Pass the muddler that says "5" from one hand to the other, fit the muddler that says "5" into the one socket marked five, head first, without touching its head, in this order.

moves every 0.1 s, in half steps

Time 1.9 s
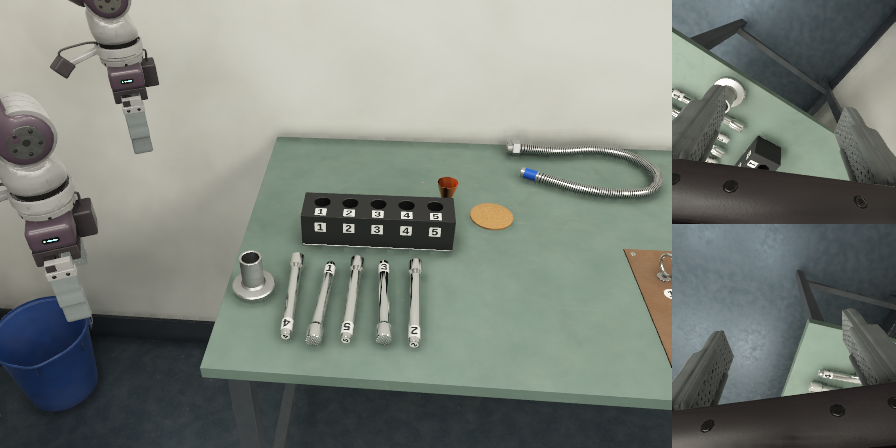C538 R420636403501600500467500594094e379531374 L422626483500600501467500594094e365536463

R499498499 L499498499
B502502498
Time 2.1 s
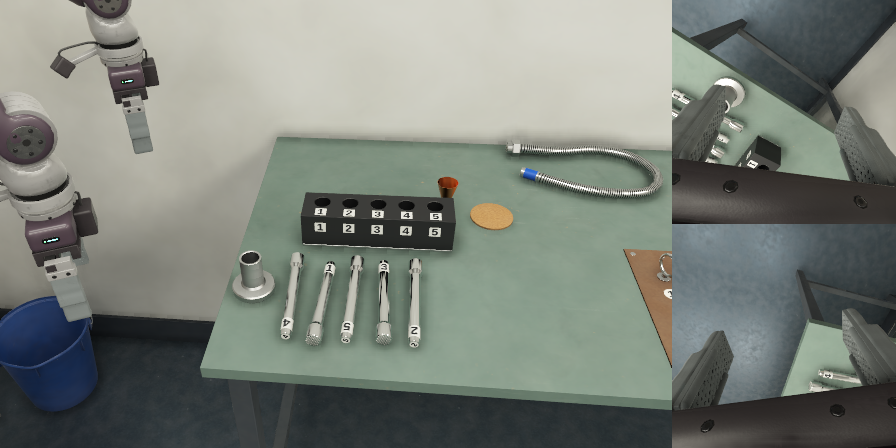C538 R421636403501600500467500594094e379531374 L423626483500600501467500594094e365536463

B506508494
B512515488
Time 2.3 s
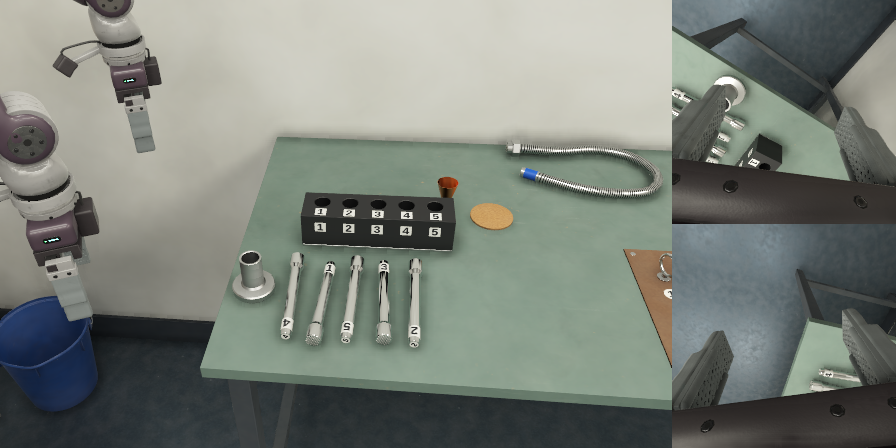C538 R421636403501600501468500595094e379531376 L424626484500600501468499595094e366536465

B518523482
L500502508 B523530477
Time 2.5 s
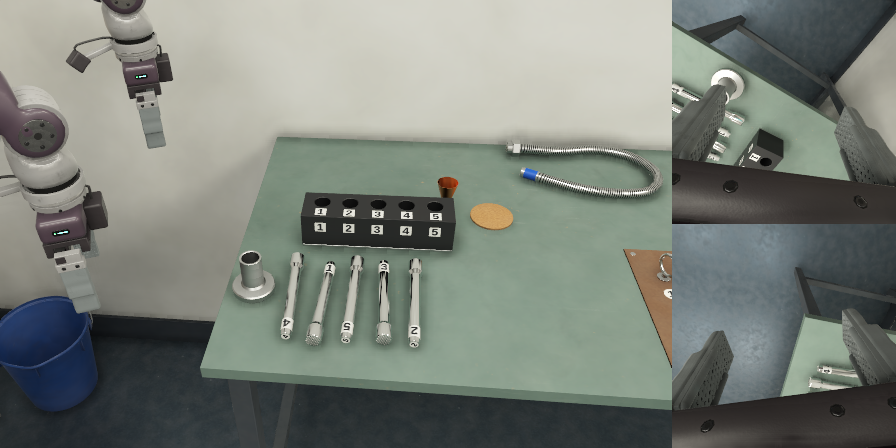C538 R423636408501600501471500596094e380531380 L429626488501600501471499596094e370536470

B528536472
B533541468
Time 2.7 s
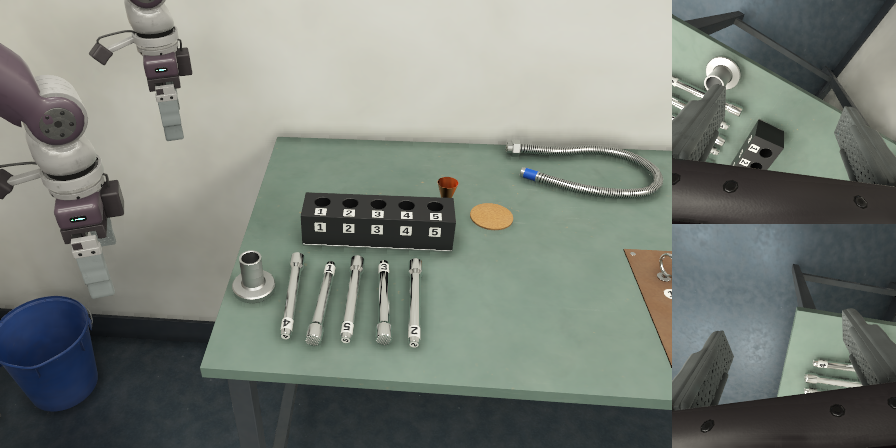C538 R427636414501600500475500597094e382531388 L436626494501600501476500597094e376536478

B537544465
B540548462
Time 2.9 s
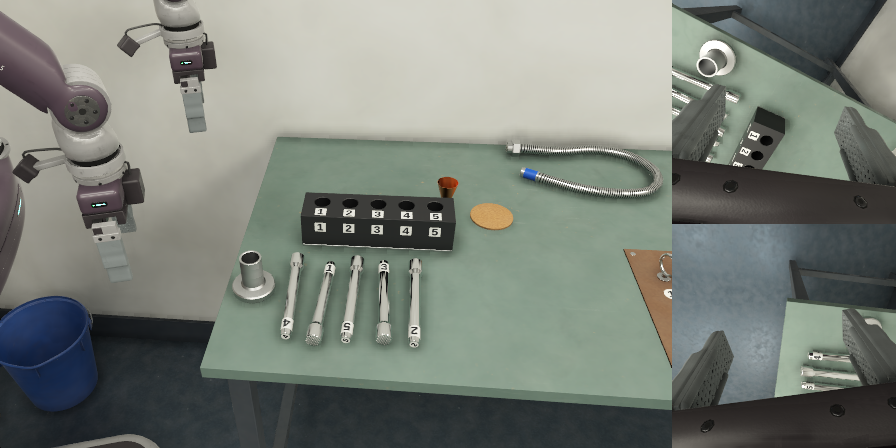C538 R432636421501600500481500598094e386531397 L446626501501600501481500598094e384536487

R500500500 B541550460
B542551459
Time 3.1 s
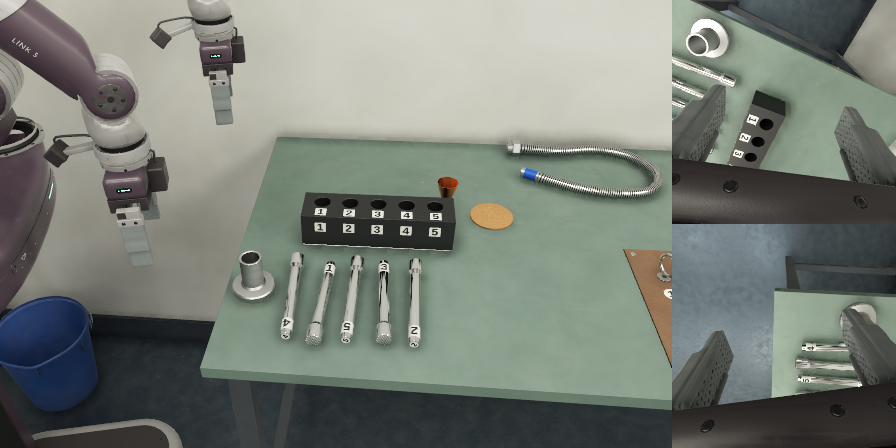C538 R438636429501600500487500599094e390531407 L457626507500600500487500599094e394536497

B543552459
B542551459
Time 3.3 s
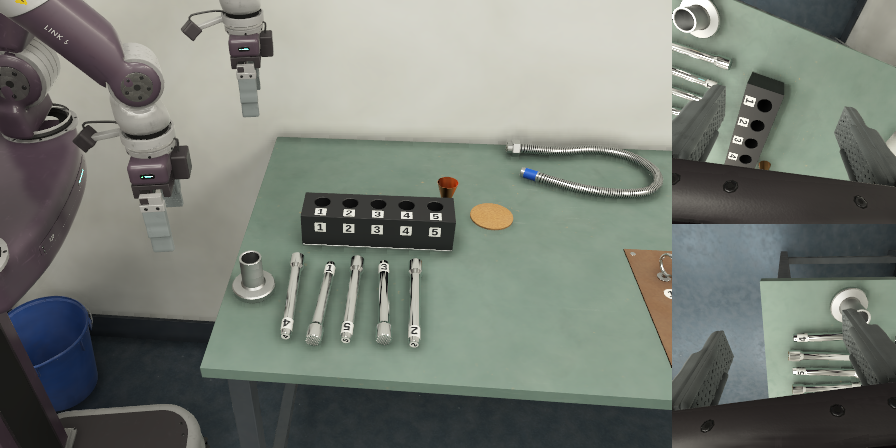C538 R445636436501600500494500600094e396531418 L469626513500600500494500600094e405536508

B539548461
B537545464
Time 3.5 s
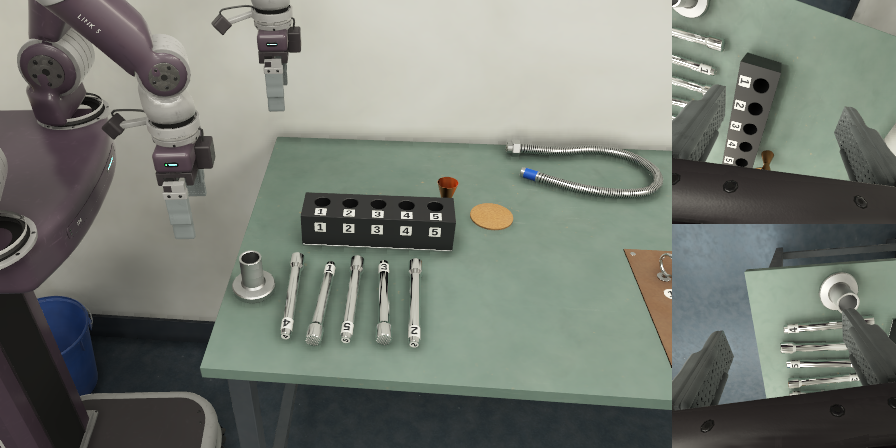C538 R452636443501600500500500600094e401531427 L480626518500600500500500600094e416536516

B534542467
B529536471
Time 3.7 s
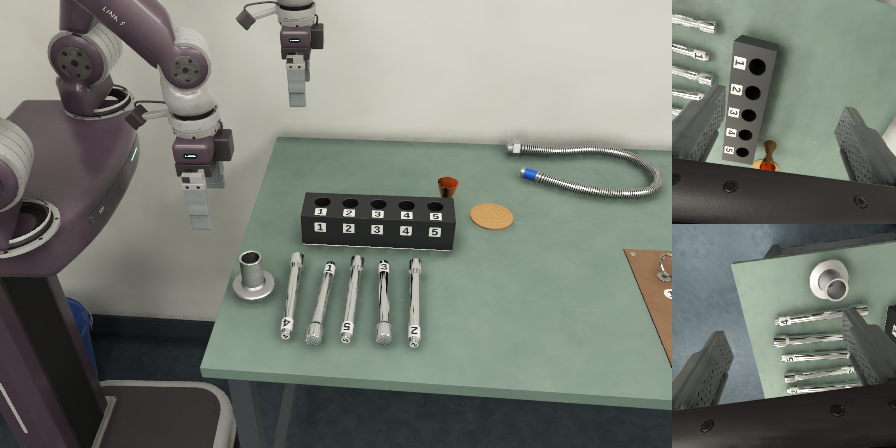C538 R457636447501600500505500600094e407531435 L490626522500600500505500600094e426536523

B524530476
B519523482
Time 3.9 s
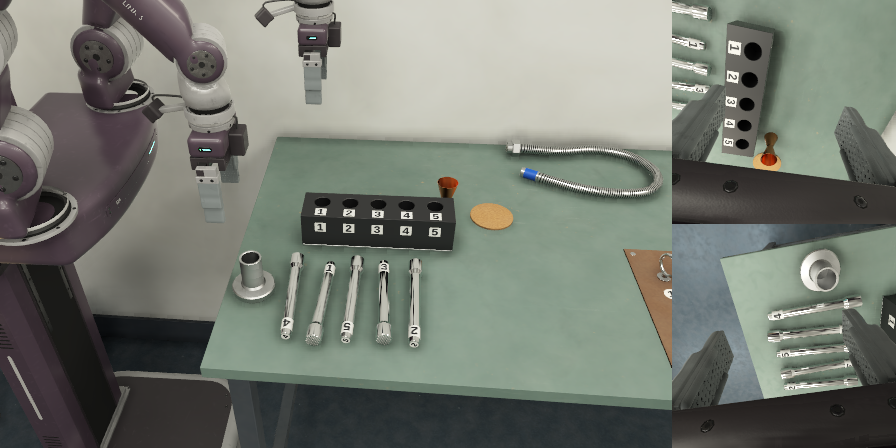C538 R462636451501600500508500600094e410531440 L496626524500600500508500600094e434536528

B513517487
B507510493
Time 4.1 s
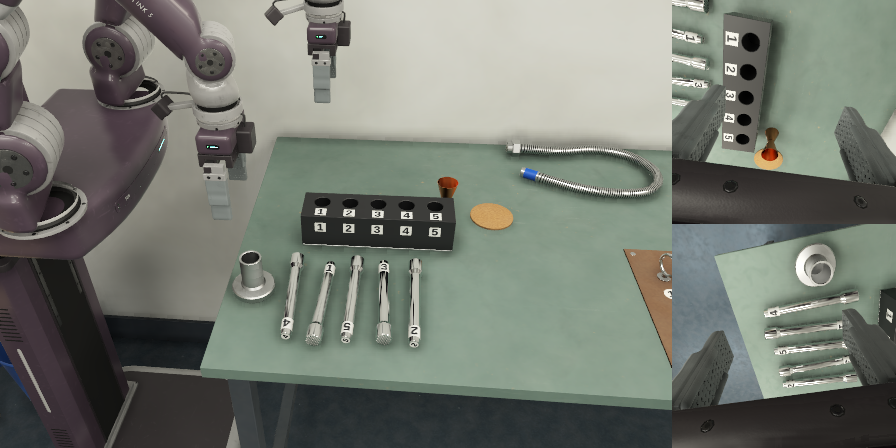C538 R464637452501600500510500600094e413531443 L500626525500600500510500599094e438536530

hold
hold
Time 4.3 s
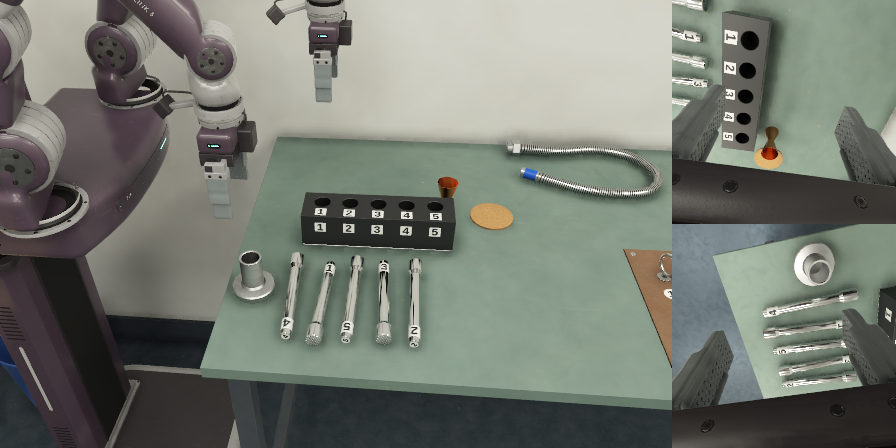C538 R464636452501600500510500600094e413531444 L500626525500600500510500599094e439536531

hold
hold
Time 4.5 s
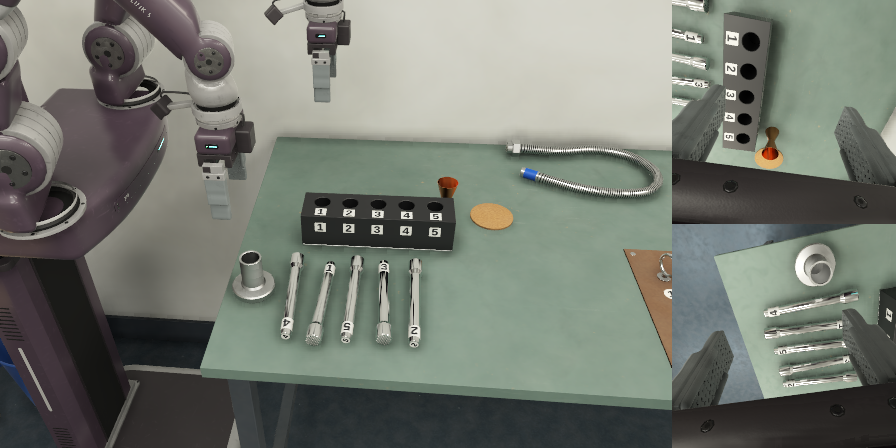C538 R463636452501600500510500600094e414531444 L499626524501600500510500599094e439536531

hold
hold
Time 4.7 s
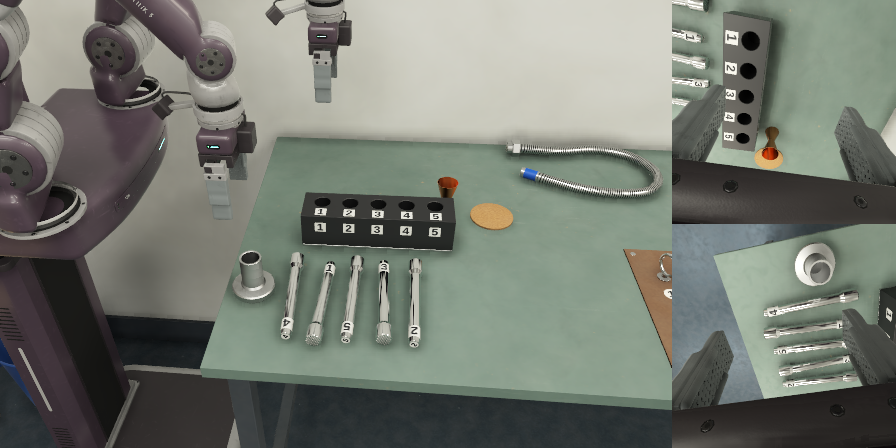C538 R464636452501600500510500600094e414531444 L500626524500600500510500599094e439536531

hold
hold
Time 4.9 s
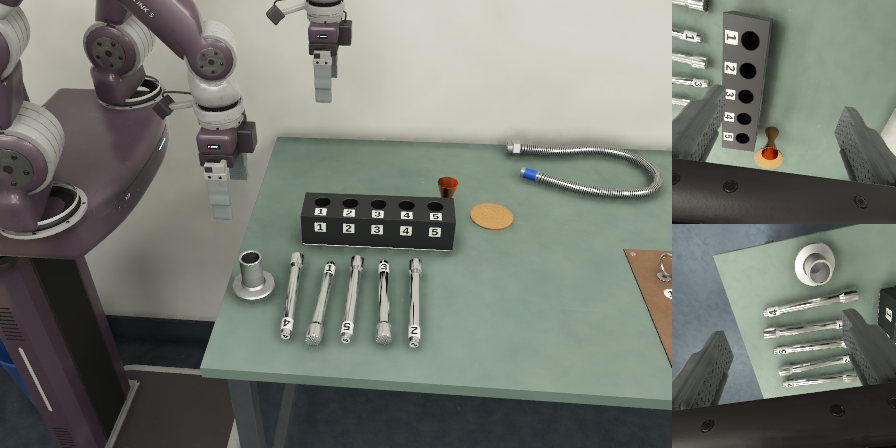C538 R464636452501600500510500600094e414531444 L500626525500600500510500599094e439536531

hold
hold
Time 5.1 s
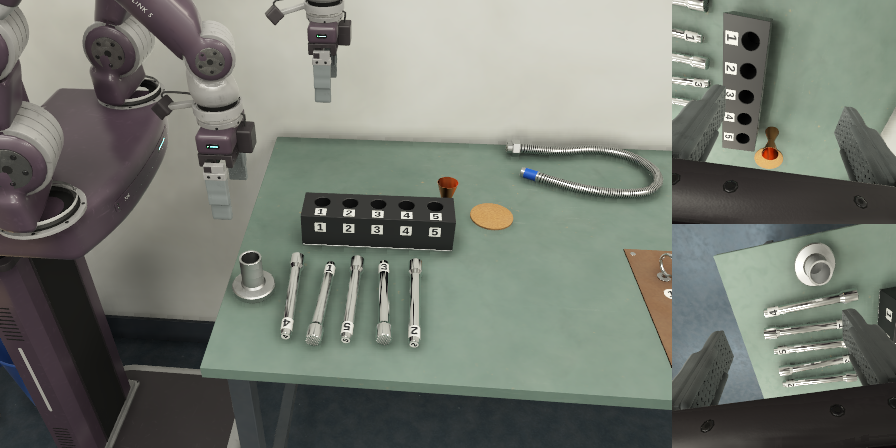C538 R464636452501600500510500600094e414531444 L499626524501600500510500599094e439536531

R499498499 L500504492500506500494
R499498496 L500510483500512500488
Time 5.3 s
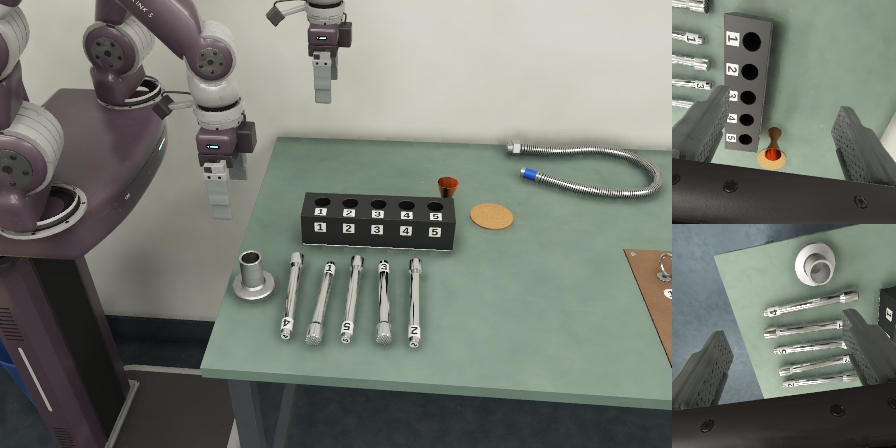C538 R464636452501600500510500600094e414531444 L500627523500600500513500599082e439537531

R497500492 L503520469500522500500
R496500490 L506530458500530500494
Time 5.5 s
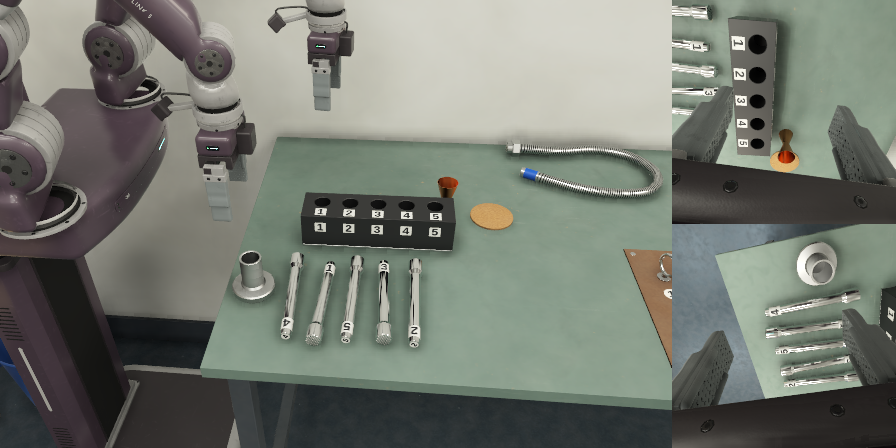C538 R464637451501600500510500600094e414531444 L501630519500600501523499597076e441538529

R496498490 L505534452500534500500
R497498489 L505536449499536499493
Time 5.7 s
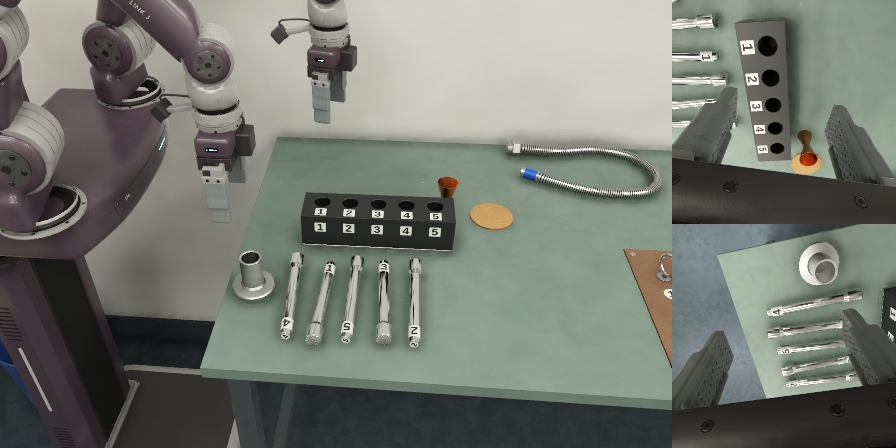C538 R463636450501600500510500600094e413531444 L502634514500600501536499593069e444540526

R496498487 L505536449499538499500
R496498487 L505536449499538499494
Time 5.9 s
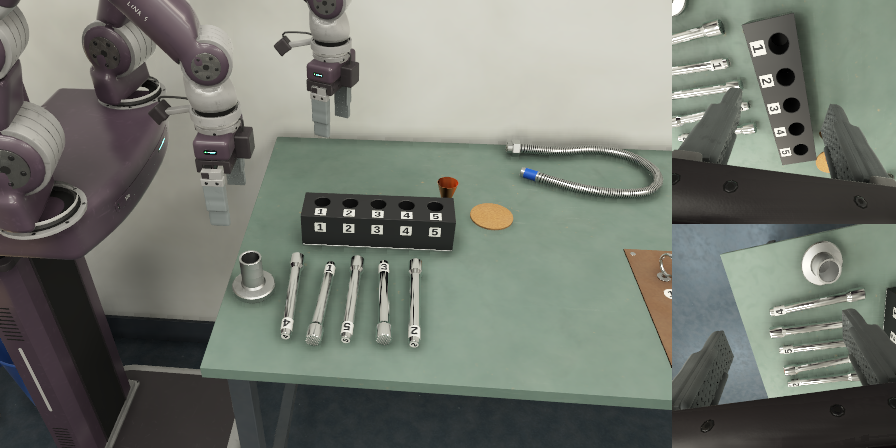C538 R463636448501600500510500600094e413531443 L502638508500600501549499587063e446542523

R497498489 L505536449500538500500
R497498489 L507536448500538500494
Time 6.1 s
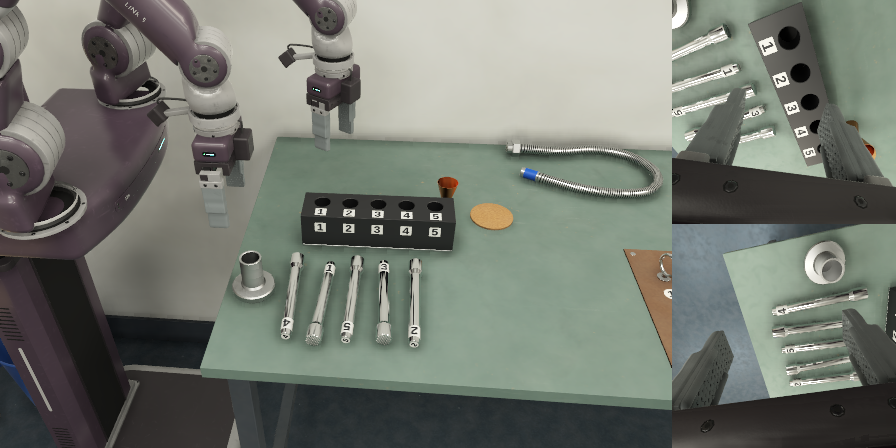C538 R463636447501600500510500600094e413531443 L503642502500600501561499579057e449545520

R497498489 L507536448499536499500
R497498489 L505536449497536500494
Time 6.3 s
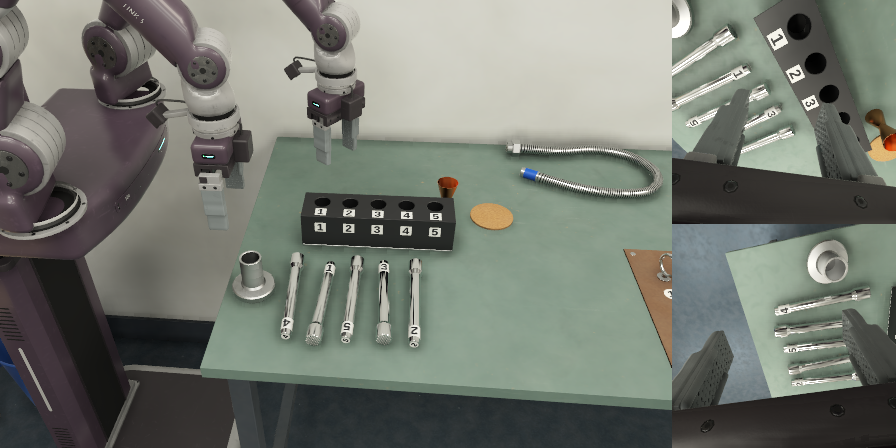C538 R463636446501600500510500600094e413531442 L504647496500600501572499570051e452548517

R497498489 L505536449497538500500
R497500489 L507536448499538499494
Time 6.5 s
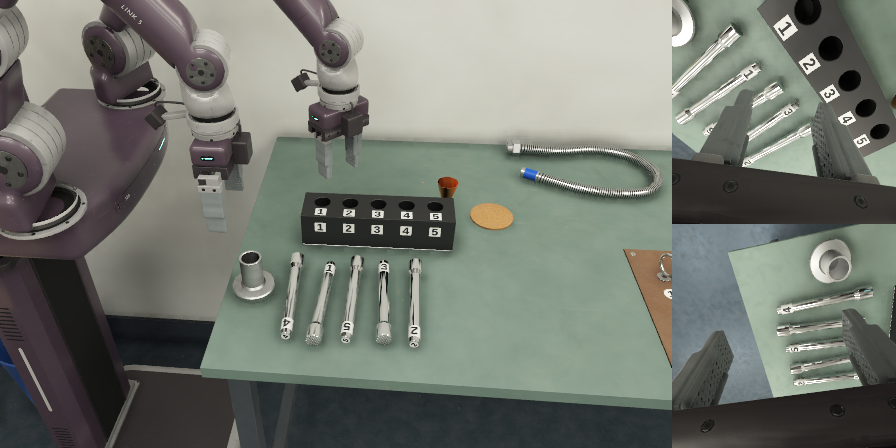C538 R463636444501600500510500600094e413531442 L505651491500600500581500558045e454551513

R496500490 L507536448499538499500
R496498490 L507536448499538499495
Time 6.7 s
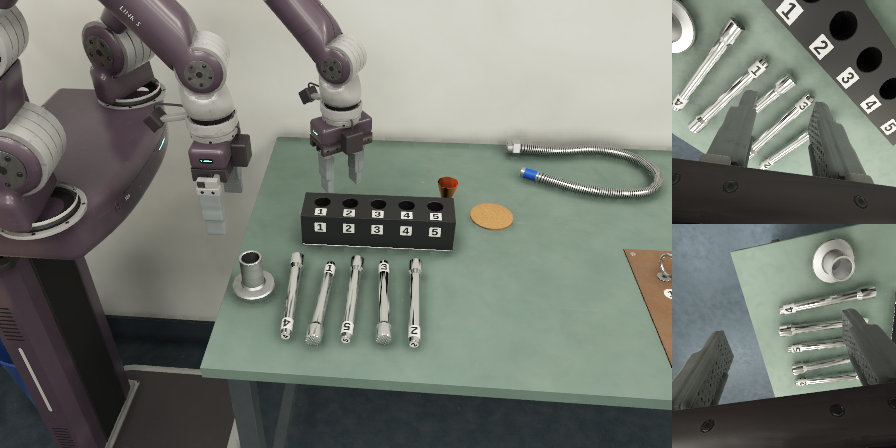C538 R463636443501600500510500600094e413531442 L506655484500600501589500546040e457555509

R497498494 L508536449499536499500
R497498497 L507536450499536499500
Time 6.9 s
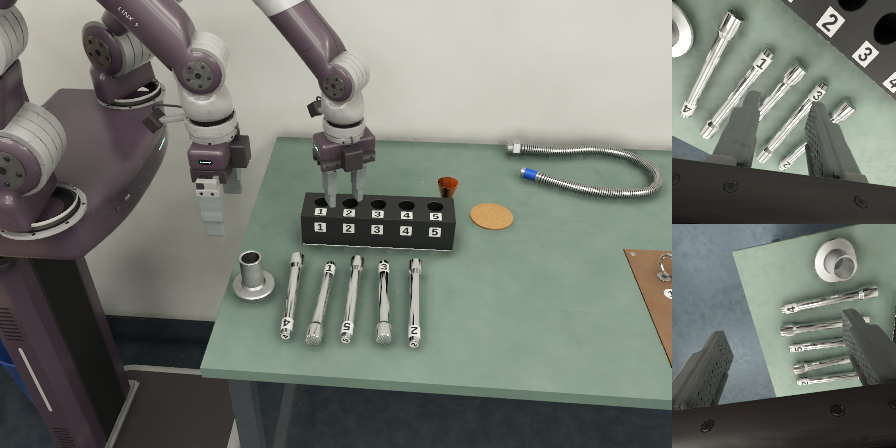C538 R463636442501600500510500600094e412531441 L507660479500600501594500533040e459559505

L507536450499538499500
L507536450497538500500
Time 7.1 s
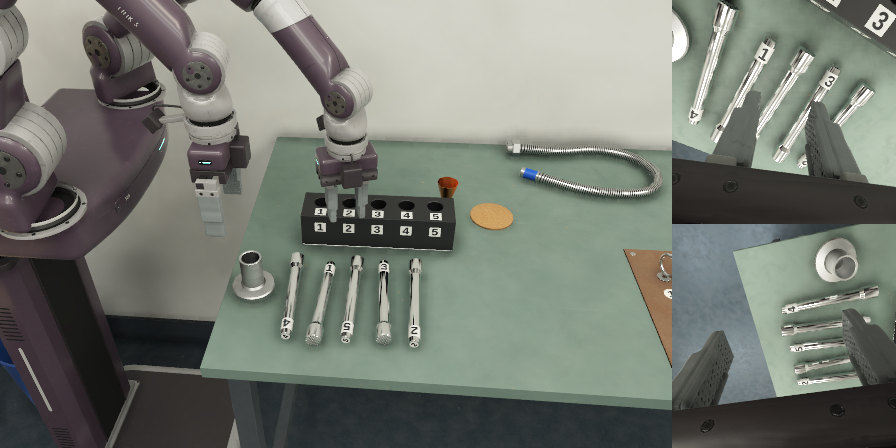C538 R463636442501600500510500600094e412531441 L508664473500600501598500518040e460564502

L507536450497536500500
L507540450499536499500
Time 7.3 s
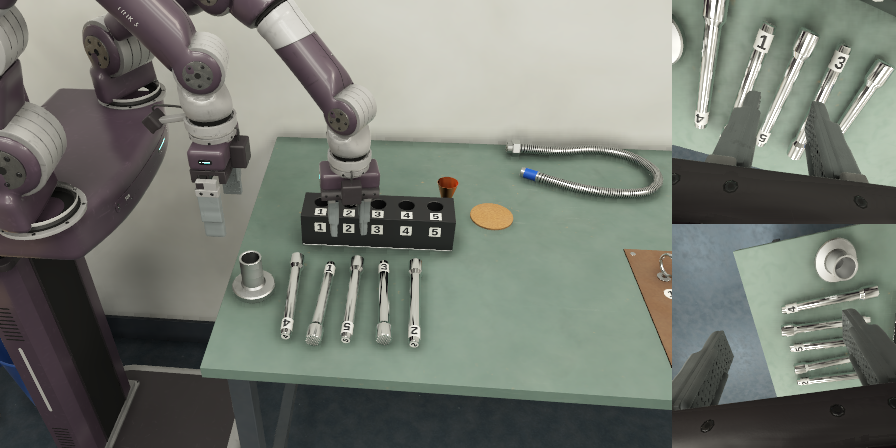C538 R463636442501600500510500600094e412531441 L509668467499600500600501504040e462569498

L507554456499532499500
L506566463499526499500
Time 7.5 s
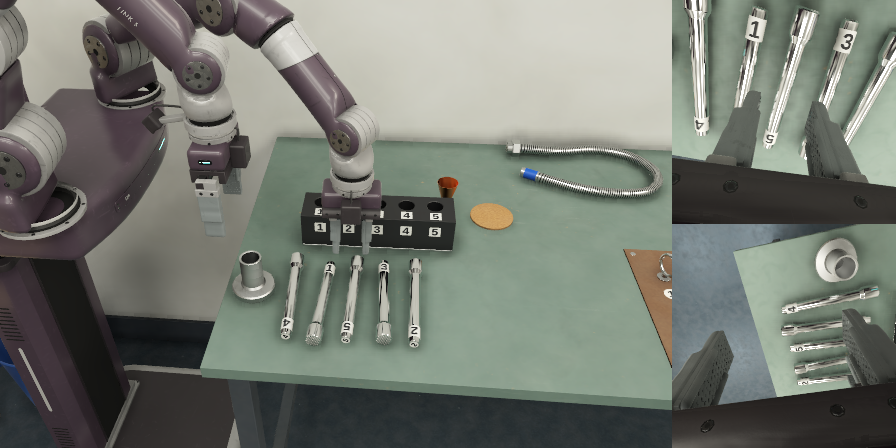C538 R463636442501600500510500600094e412531441 L510675463499600501600501493040e464575494

L501554479499516499500
L500534492499508499500
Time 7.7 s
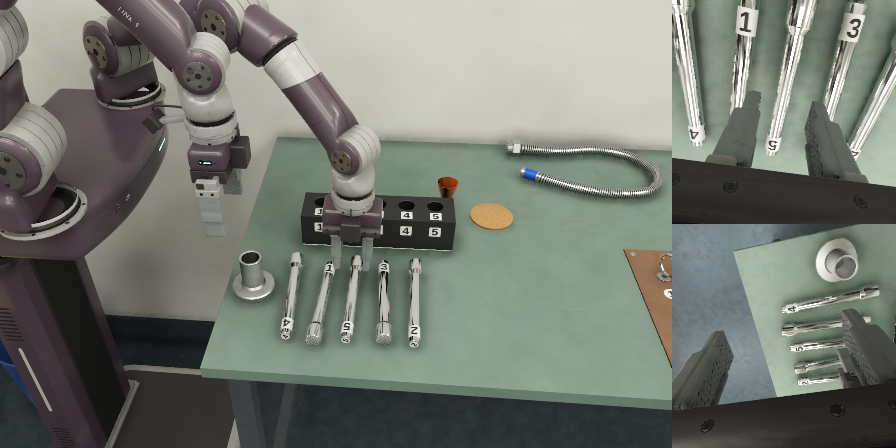C538 R463636442501600500510500600094e412531441 L511680460500600501599501488040e465581492

L499516499
hold
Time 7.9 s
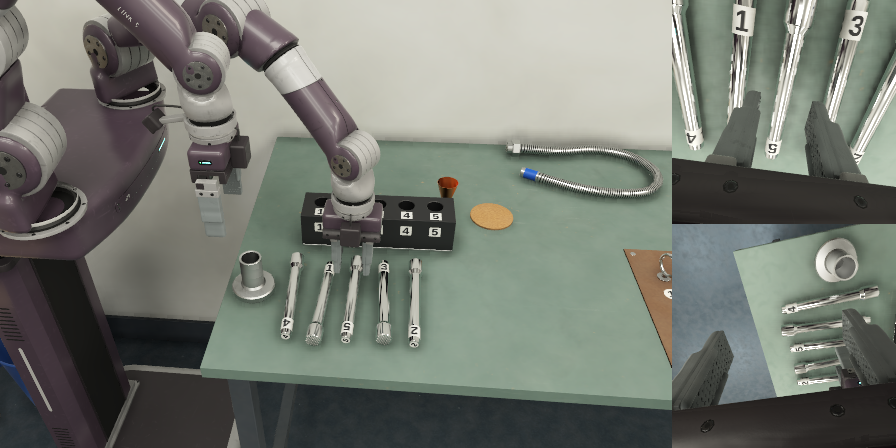C538 R463636442501600500510500600094e412531441 L511682460500600500599500487040e465583491

hold
hold
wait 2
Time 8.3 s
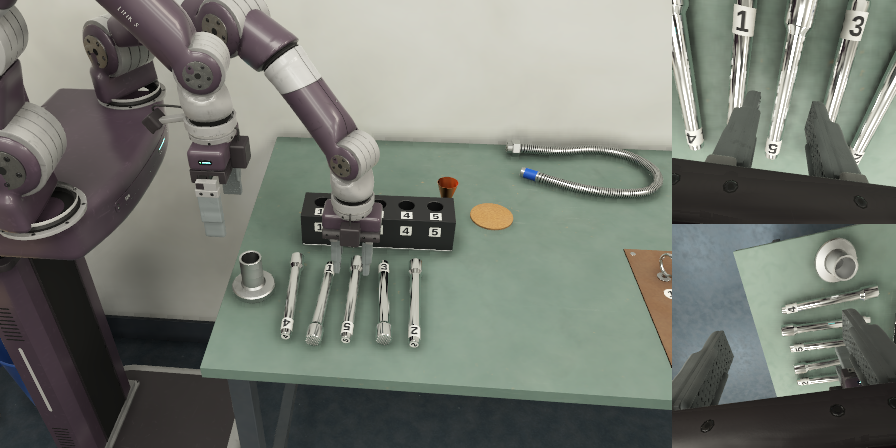C538 R463636442501600500510500600094e412531441 L510682460500600500599500487040e465583492

L500496503
R497498503 L499496504
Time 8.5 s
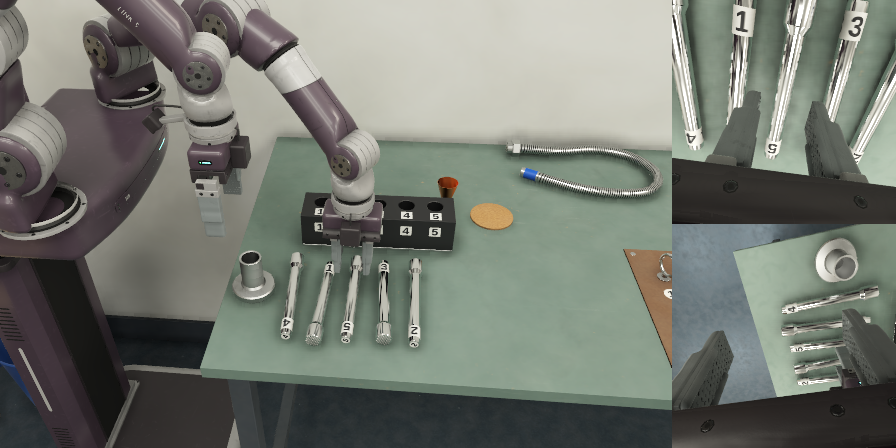C538 R463636442501600500510500600094e412531441 L511682460500600500599500487040e465583492

L497496503
hold
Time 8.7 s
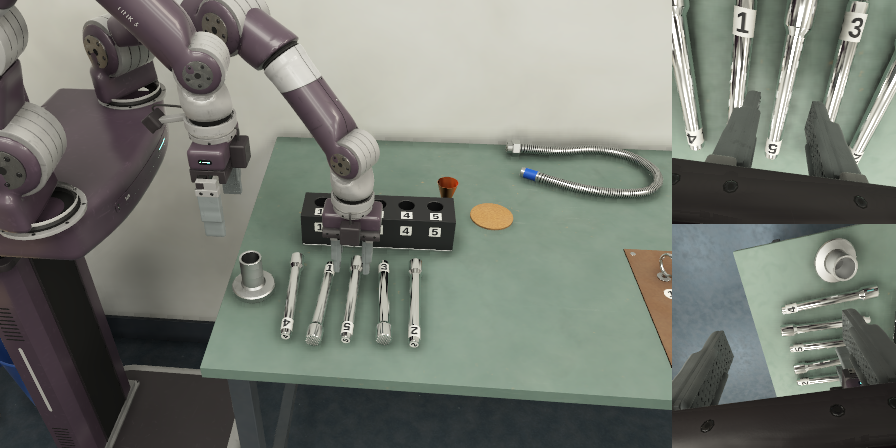C538 R462636442501600500510500600094e412531441 L510681460500600500599500487040e465582492

hold
L500514503
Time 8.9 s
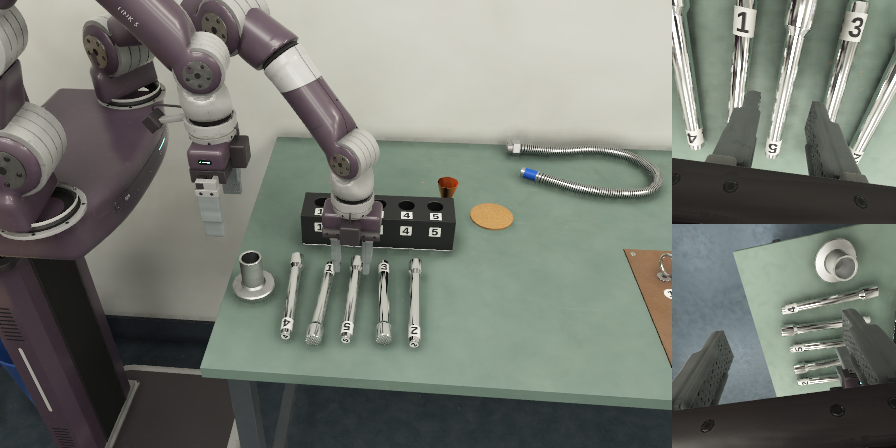C538 R462636442501600500510500600094e412531441 L511682460500600500599500487040e465582492

L500530506
L501544507
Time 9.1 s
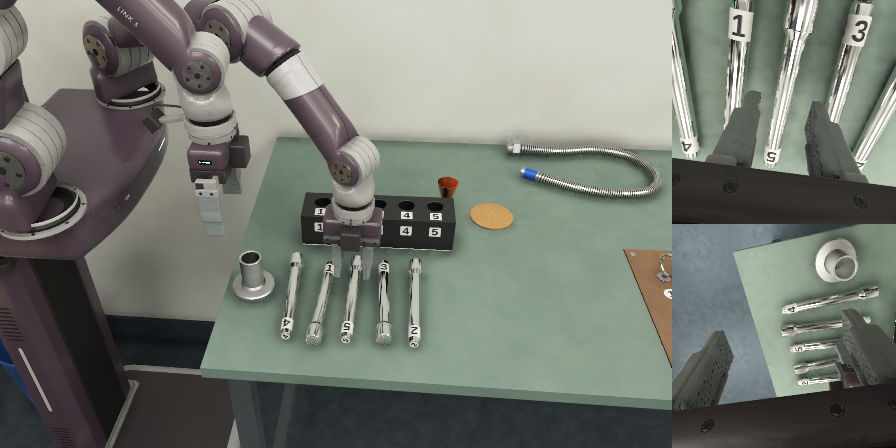C538 R462636442501600500510500600094e412531441 L511686461500600500599500487040e466585492

L501554507
L499554504
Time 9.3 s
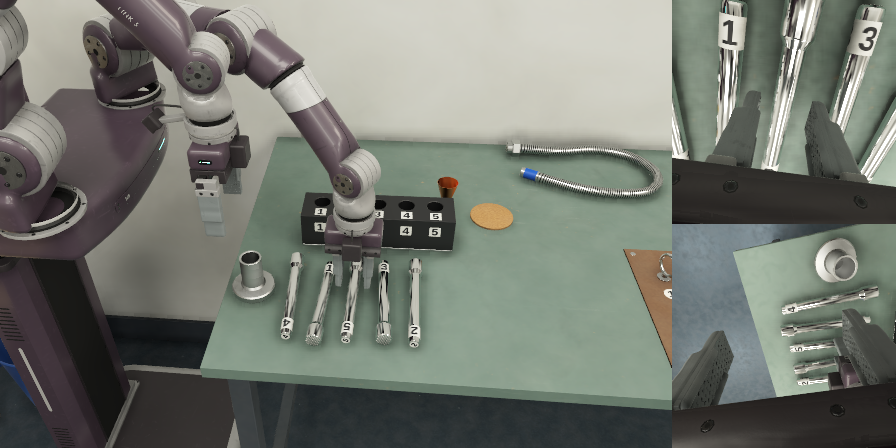C538 R463636442501600500510500600094e412531441 L511693462499600500599501487040e467590491

L497546503
L499528501
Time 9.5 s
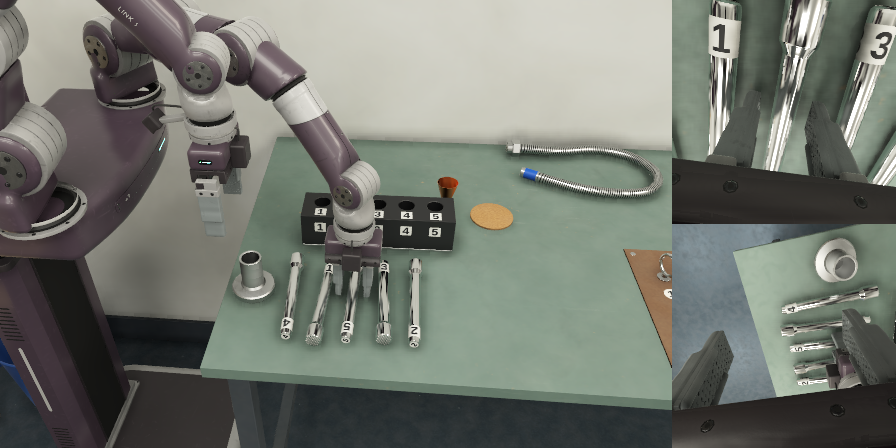C538 R463636442501600500510500600094e412531441 L511697462500600500599501487040e468594491

L499516501
hold
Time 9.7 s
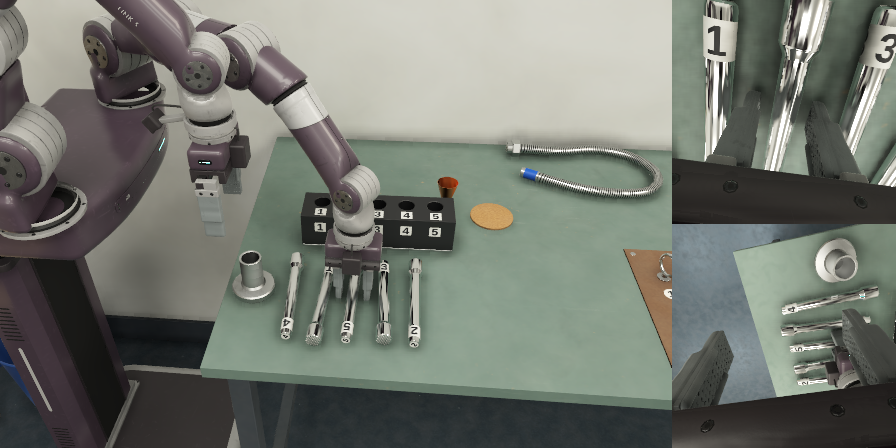C538 R462636442501600500510500600094e412531441 L511699462500600500599500487040e468596491

hold
hold
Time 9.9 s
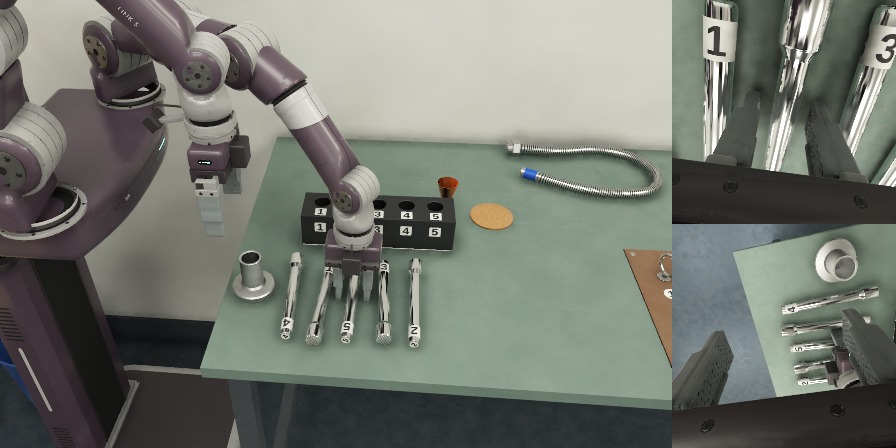C538 R462636442501600500510500600094e412531441 L511699462500600500599500487040e468596491

L496498501500500500460
hold
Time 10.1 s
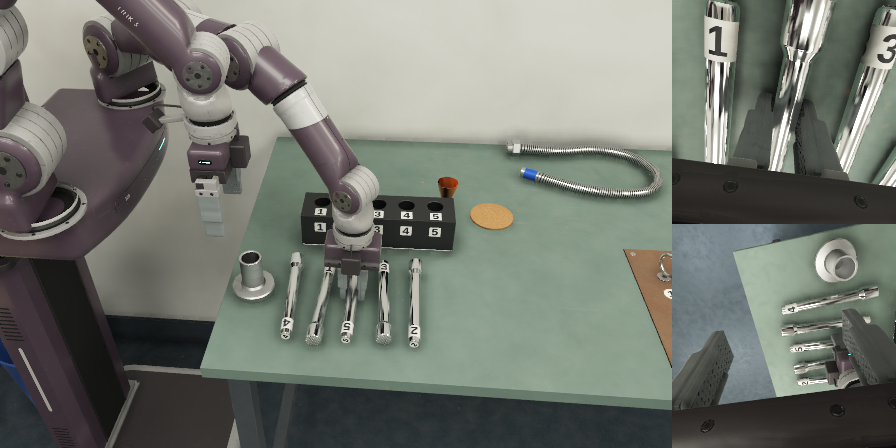C538 R463636442501600500510500600094e412531441 L511699462500600500599500487019e468596491

L499498501
hold
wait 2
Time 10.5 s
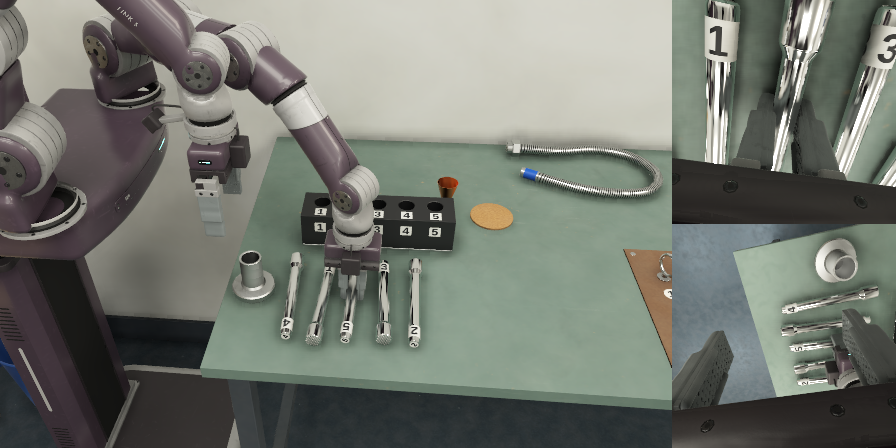C538 R462636442501600500510500600094e412531441 L511699462500600500599500487019e468596491

R504496504503500497495 L499484501
R513494507506500494490 L499464501
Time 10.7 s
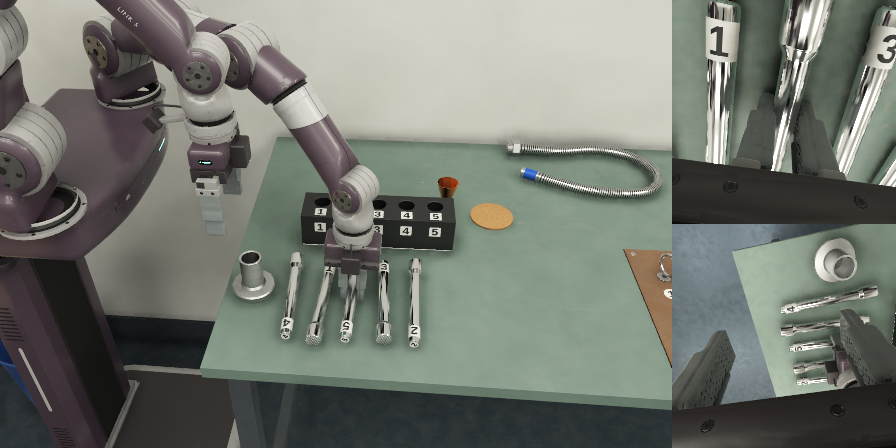C538 R463636442501600501510499600089e412531441 L511698462500600500599500487019e468595491

R527492513508500491500 L500434503497500500500
R540492520514502489495 L501408507494498500500
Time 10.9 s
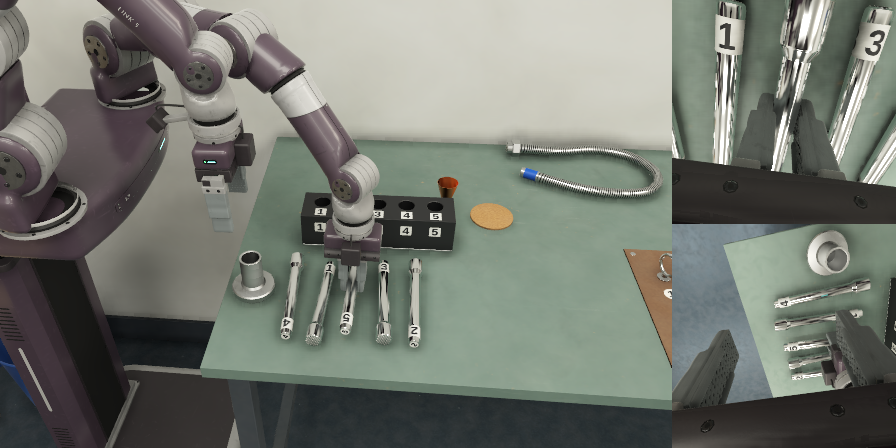C538 R466636443504600504510496599084e413531441 L511691462500600499599500487019e467589492

R552490524520502483500 L507394513487496499500
R562486528524500479495 L510394518482494499500
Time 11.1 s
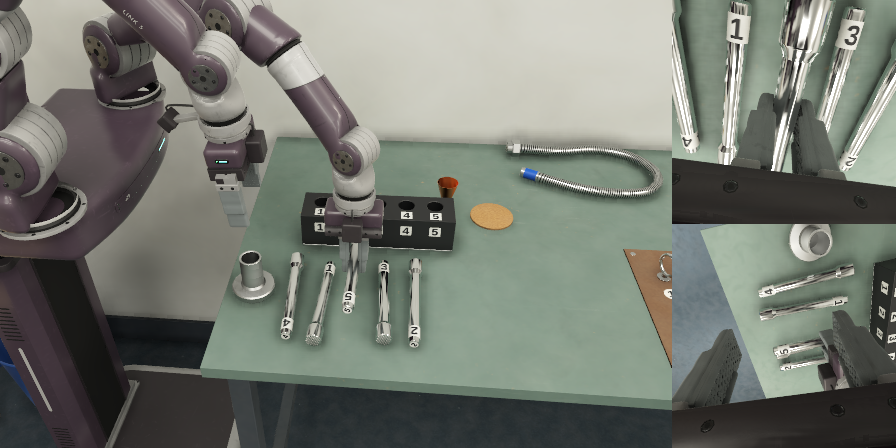C538 R472635446510599511510488599079e415531441 L512680463501600494599498489019e465579495

R569484529525500477500 L516410527475490497500
R575482529527502476494 L518428532467488496500
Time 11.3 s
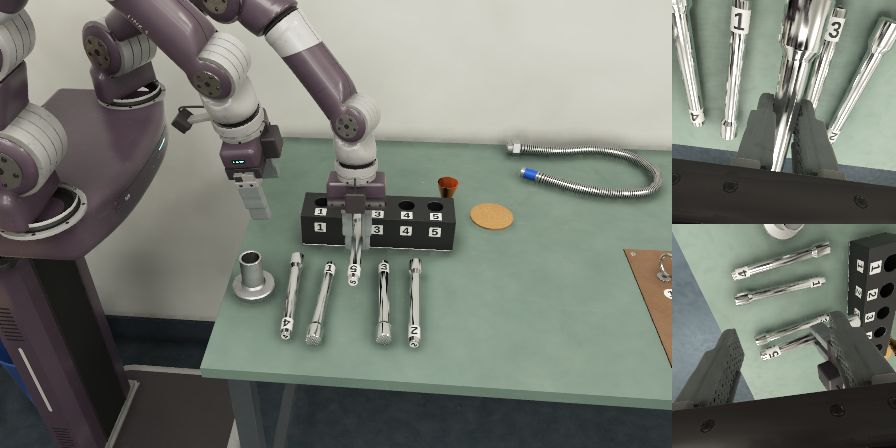C538 R480633449518596521508477597074e417532440 L514670465503599485600496493019e464570501

R575482532527502476500 L520448534466488497500
R575482532528502474495 L521458532465486496500
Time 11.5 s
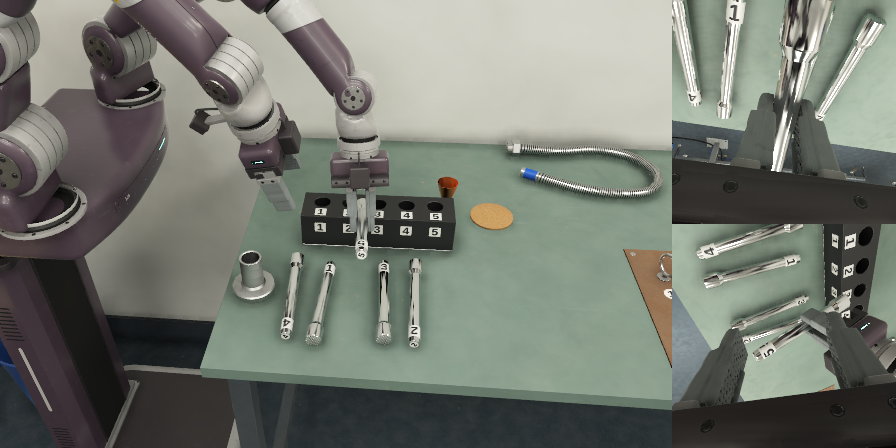C538 R488631452526592530507467594068e421534439 L516664469505596472600494498019e464565507

R574482531528502474500 L520464534466486494500
R574480528527502476497 L521464535466486494500
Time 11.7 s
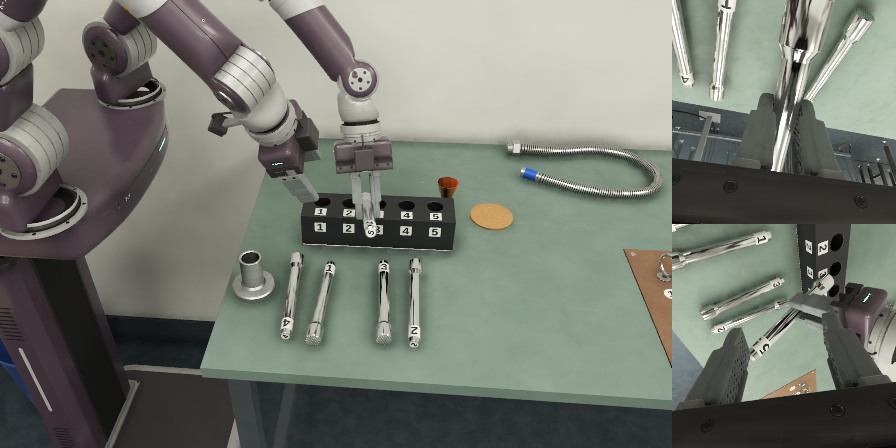C538 R497630456534585539504457590063e424536438 L518660472509591460600492504019e463563513

R574478528528502474500 L521462535466488494500
R572478529528502474500 L520464534466488494500
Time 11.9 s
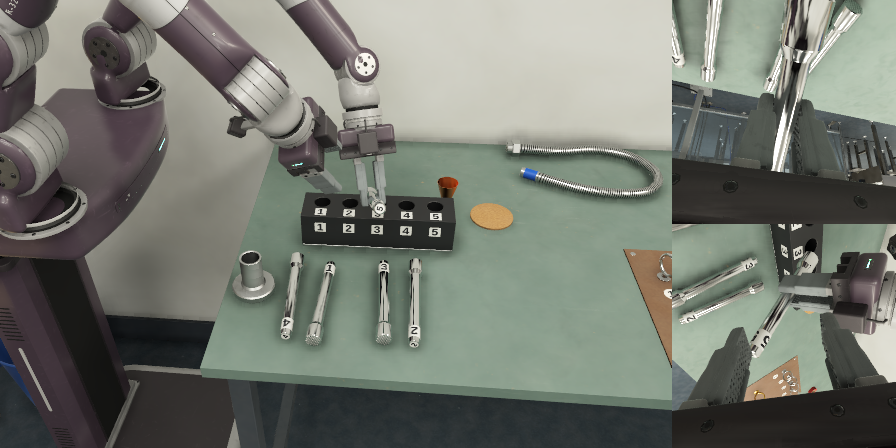C538 R505628459541578548500448585060e428538437 L521656476513585448599491510019e463561519

R567480527525502477500 L520462534466488494500
R559482522524502479500 L520462534467488496500
